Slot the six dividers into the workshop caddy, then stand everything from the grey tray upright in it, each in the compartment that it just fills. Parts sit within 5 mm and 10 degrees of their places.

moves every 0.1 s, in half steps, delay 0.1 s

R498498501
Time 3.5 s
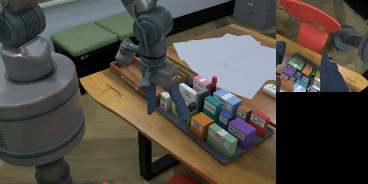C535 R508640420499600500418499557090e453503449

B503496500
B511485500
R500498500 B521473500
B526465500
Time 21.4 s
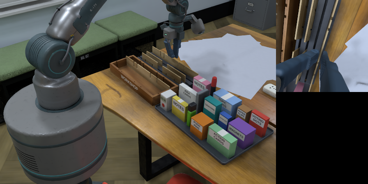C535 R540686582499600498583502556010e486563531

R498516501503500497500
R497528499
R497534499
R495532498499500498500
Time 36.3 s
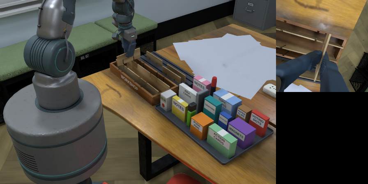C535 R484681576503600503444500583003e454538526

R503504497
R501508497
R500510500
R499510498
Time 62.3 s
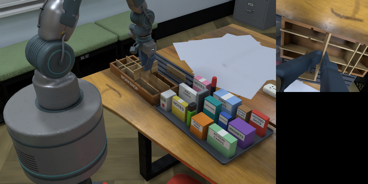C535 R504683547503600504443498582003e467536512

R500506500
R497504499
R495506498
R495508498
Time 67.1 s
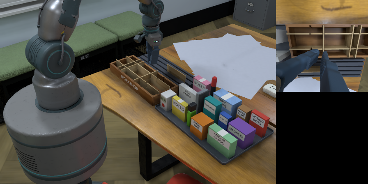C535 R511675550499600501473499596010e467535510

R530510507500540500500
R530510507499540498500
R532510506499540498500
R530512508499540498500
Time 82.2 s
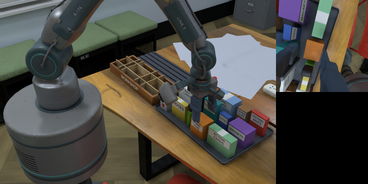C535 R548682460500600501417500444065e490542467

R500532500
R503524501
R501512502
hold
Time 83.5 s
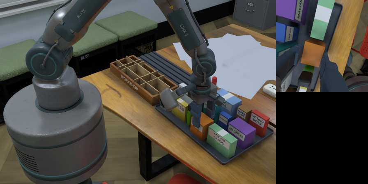C535 R548689461499600500417500444052e494546466

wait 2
R497478499
R497456499
R497420499
R496396501
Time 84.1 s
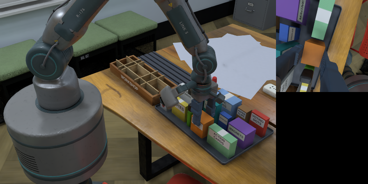C535 R548685461499600500417499444051e492544467

R495386504
R489396512
R480414528
R470430547
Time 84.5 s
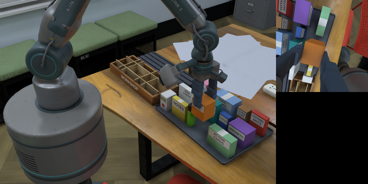C535 R548664462499600500417500444051e479534468

R454450569
R443466586
R436484596
R435498599
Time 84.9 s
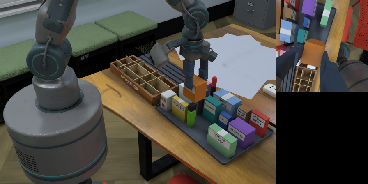C535 R540653475500600500417499444051e467527474

R435508599
R435512599
R434514601
R434516601
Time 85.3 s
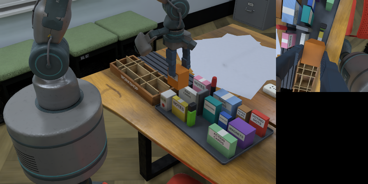C535 R527654494500600499417499444051e459525481

R434516601
R434516601
R434516601
R434516601
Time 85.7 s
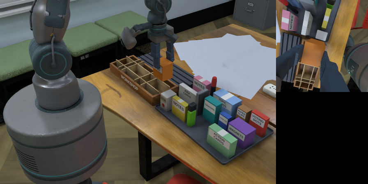C535 R512658517500600499417499444051e454524490

R433518600
R433518600
R434516601
R436516603
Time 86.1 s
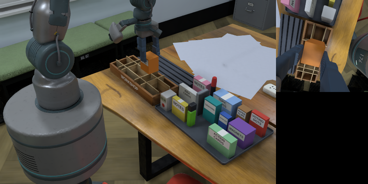C535 R499662537500600499417499444051e452525499

R436516601
R436516601
R434518601
R436520601
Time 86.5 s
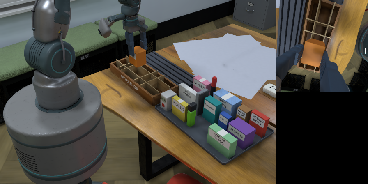C535 R486665558500600499417499444051e450529510

R441522593
R449524579501500504500
R464526555
R478524535503500501500
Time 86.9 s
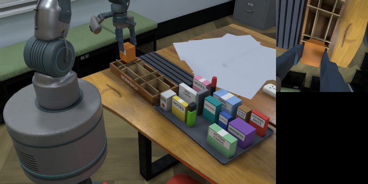C535 R476670574500600498417499444051e448532519

R490514514
R497504503
hold
hold
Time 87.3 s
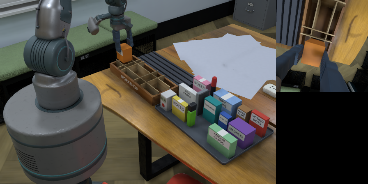C535 R473673578499600499417499444051e448535524

hold
hold
R501498497
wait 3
R499500498
R502502499
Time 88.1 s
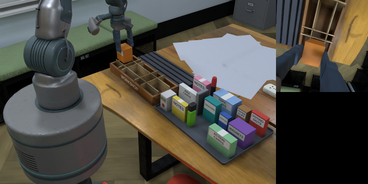C535 R473673578499600499417499444051e448535524

R502506499
R502508499
R499510498
R501510496
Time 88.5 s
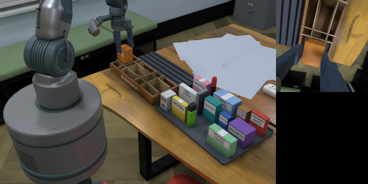C535 R474675579499600499417499444051e449536525

R501508496
R501508496
R501508497
R499510498
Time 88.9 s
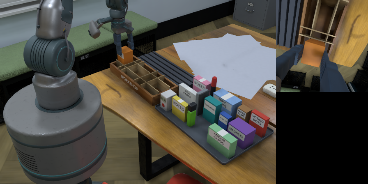C535 R474678578499600499417499444051e450537526

R500510500
R497510499
R499508498
R499508498
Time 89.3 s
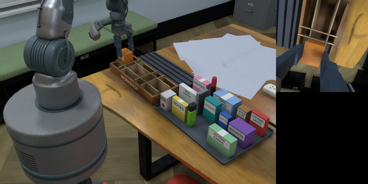C535 R474680578499600499417499444051e450538528

R499508498
R499508498
R499508498
R501508497
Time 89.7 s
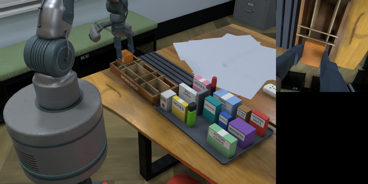C535 R474683578499600499417499444051e451539529

R499508498
R499508498
R499508498
R500508500
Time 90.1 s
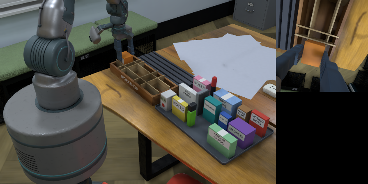C535 R474685578499600499417499444051e452540531

R500508500
R499508498
R501508497
R501508497
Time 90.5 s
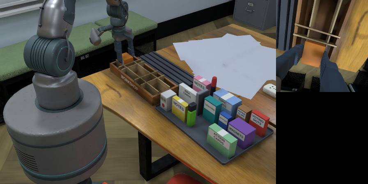C535 R474687578499600499417499444051e452542532

R499508498
R499504498
R499496498
hold
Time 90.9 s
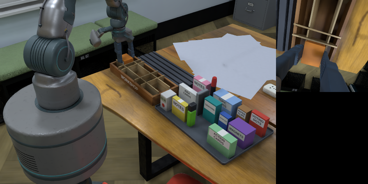C535 R474688578499600500417499444051e453542533

hold
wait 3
R499498498500500500510
R499498498500500500506
hold
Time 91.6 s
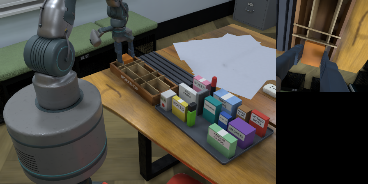C535 R474688578499600499417499444052e453542533

hold
hold
hold
R499484498
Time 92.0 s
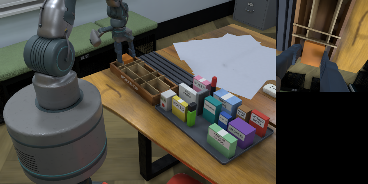C535 R474688578499600499417499444057e453542533

R499468496
R503446490
R513434483
R529428467
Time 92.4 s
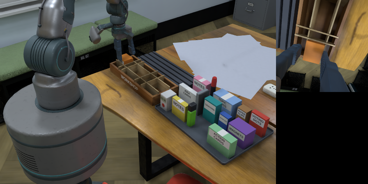C535 R474683578499600499417499444057e451539529

R544434449500500500486
R560448430
R572464420
R578478414
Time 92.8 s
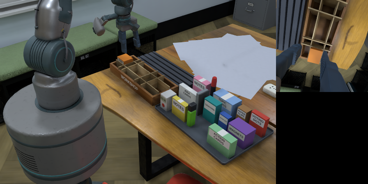C535 R482670569499600500417499444056e451532516

R579488411
R580496408
R580502408
R580504408
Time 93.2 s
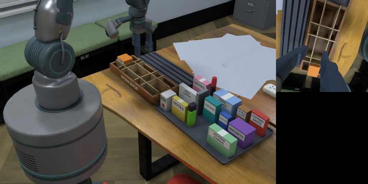C535 R500667549498600500417499444043e458529505

R580504408
R581504410
R581504410
R581504410
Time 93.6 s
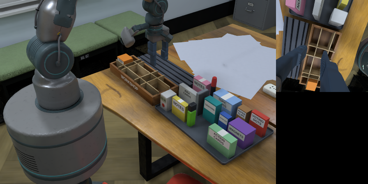C535 R517668531498600501417499444043e467531498

R578504409
R579504411
R579502411
R581504410
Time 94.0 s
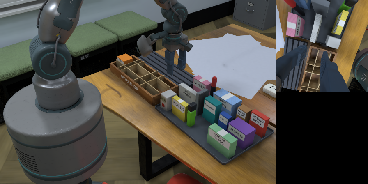C535 R531669515498600501417499444043e473533492

R581504410
R579508411
R577510412
R576516414
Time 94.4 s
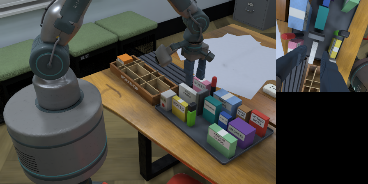C535 R548670497498600501417499444043e483537485

R570522422
R550526444
R527526467
R509516488
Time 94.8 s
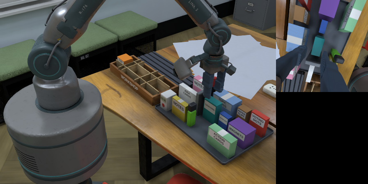C535 R562675481498600501417498444043e494546477

R501504497
R500498500499498498500
hold
hold
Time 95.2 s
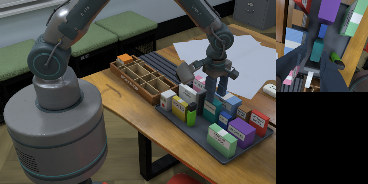C535 R563676481498600500417499444043e495546477

hold
hold
R494496502
hold
R494496502
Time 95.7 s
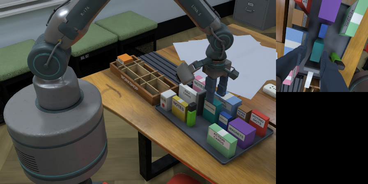C535 R563677481499600500418499443043e495546477

hold
R497496499
hold
R497502499
R497512499
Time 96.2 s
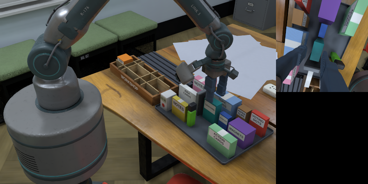C535 R563676481499600500418499443043e494546477

R497522499
R499528498
R500528500
R501520502
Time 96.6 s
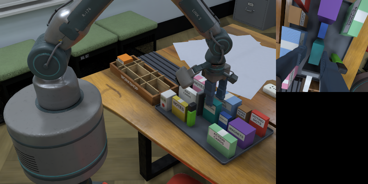C535 R563682481498600500418499443043e497548477

R501508502
hold
hold
R498498501500500500484
hold
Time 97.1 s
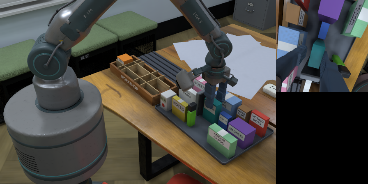C535 R563684481499600500418499443043e498550477

hold
hold
hold
hold
R497480499500500500496
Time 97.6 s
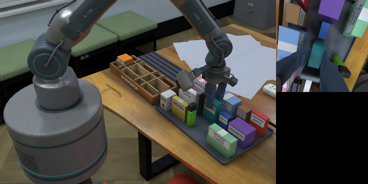C535 R563684481499600500418499443030e498550478

R497458499
R497424499
R496398499
R495388504
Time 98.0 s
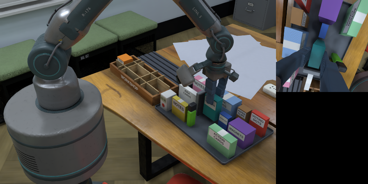C535 R563674481499600500418499443030e492544477

R491394510
R481410524
R469426538
R453446559
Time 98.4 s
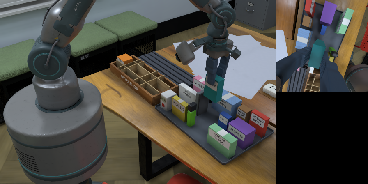C535 R562656483499600500418499443030e484537478

R442460575
R433476587
R432488591
R430500592
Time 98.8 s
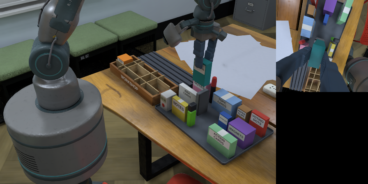C535 R550648500499600499418499443030e471530484

R430506592
R429508593
R429510593
R430510592
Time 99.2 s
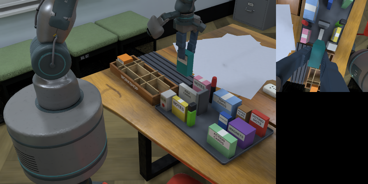C535 R538649516499600499418499443030e466528489

R430510592
R429510595
R429510595
R429512593
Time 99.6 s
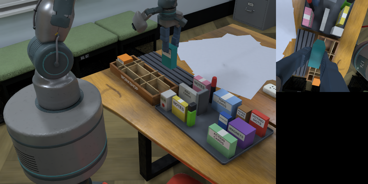C535 R524651535499600499418499443030e461528496

R430512592
R430512592
R431512594
R429514595
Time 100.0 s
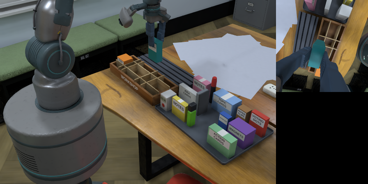C535 R510654553499600499418499443030e457528504

R430516592
R432520591
R434526589
R441536580
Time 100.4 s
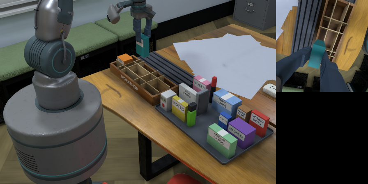C535 R496658572499600499418499443030e454531514

R451542566
R468542543
R485534522
R496520506
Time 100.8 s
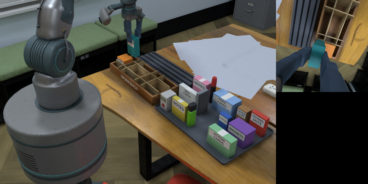C535 R485667586499600499418499443030e453537526

R500506500
R499498498500502500500
hold
R499496498500500500500
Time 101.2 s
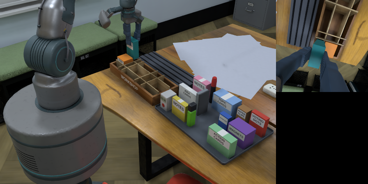C535 R485669587499600499417499444030e453538526

hold
R501496497
hold
hold
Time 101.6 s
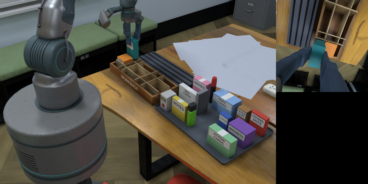C535 R485669587499600499417499444030e453538526

R501498497
R503498497
hold
hold
hold
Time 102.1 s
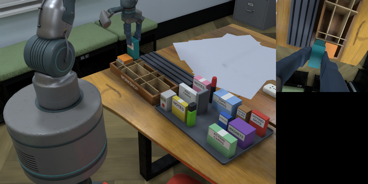C535 R486669587499600499417499444030e454538526

R497498499
R498502501501500497500
R498506501
R500508500
R499508498
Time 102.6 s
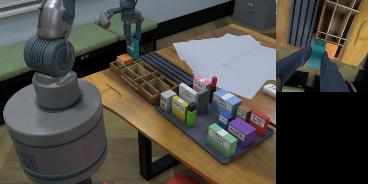C535 R486670587500600500417500444030e454539527

R499506496
R498506494
R498506494
R499508496
